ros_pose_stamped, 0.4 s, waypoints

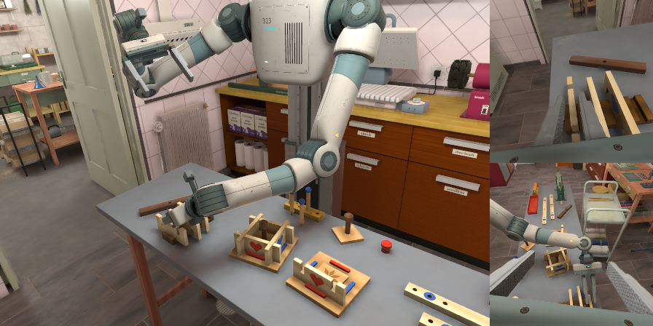R 499 -159 1302, 17 77 -62, 95 -30 -11, 128. L 595 -138 906, -8 -82 -56, -100 9 0, 24. Base. Camera 1122 599 1491, -70 -57 -43, -60 80 -7
right_pose: {position: {x: 0.4987, y: -0.1591, z: 1.3019}, orientation: {x: -0.739, y: -0.512, z: -0.321, w: 0.297}}
right_gripper: {position: 0.1280}
left_pose: {position: {x: 0.5946, y: -0.1376, z: 0.9056}, orientation: {x: 0.595, y: -0.654, z: 0.315, w: 0.347}}
left_gripper: {position: 0.0240}
base: {forward: 0.0000, left: 0.0000, turn_left: 0.000}

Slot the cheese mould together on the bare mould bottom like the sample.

right_pose: {position: {x: 0.4987, y: -0.1591, z: 1.3020}, orientation: {x: -0.739, y: -0.512, z: -0.321, w: 0.297}}
left_pose: {position: {x: 0.5928, y: -0.1569, z: 0.8743}, orientation: {x: 0.595, y: -0.654, z: 0.315, w: 0.346}}
